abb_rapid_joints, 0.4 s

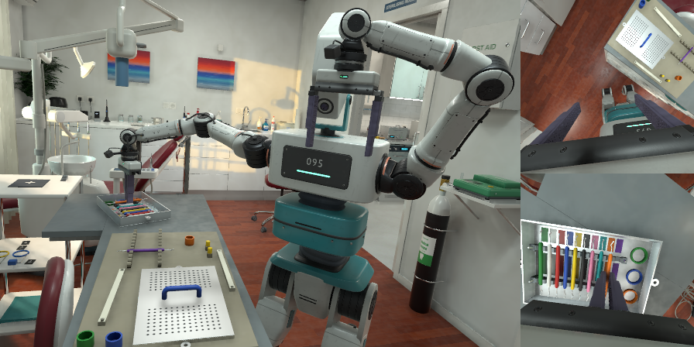R joints 59 112 -85 62 -69 76 -32, 128 -780 37, 0 0 -100, -35 -94 0, 7. L joints 156 27 -103 95 -31 104 -112, 287 103 400, 0 0 -100, 0 -100 0, 128. Torso joints 368. Base. Camera 1075 347 497, -85 -48 -21, -50 86 9
T_ROB_R: MoveAbsJ [59.2,112.1,-84.6,61.5,-68.5,75.5,-32.5], vmax, fine, tool0;
T_ROB_R: g_MoveTo 7.4;
T_ROB_L: MoveAbsJ [155.7,27.4,-103.3,95.1,-30.7,103.9,-111.7], vmax, fine, tool0;
T_ROB_L: g_MoveTo 128.0;
Set_torso [368.1];
Set_base [0.0,0.0,0.0];

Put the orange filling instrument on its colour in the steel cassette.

T_ROB_R: MoveAbsJ [59.6,111.7,-87.2,61.9,-67.6,73.0,-32.6], vmax, fine, tool0;
T_ROB_R: g_MoveTo 17.4;
T_ROB_L: MoveAbsJ [155.7,27.3,-103.3,95.0,-30.7,103.9,-111.7], vmax, fine, tool0;
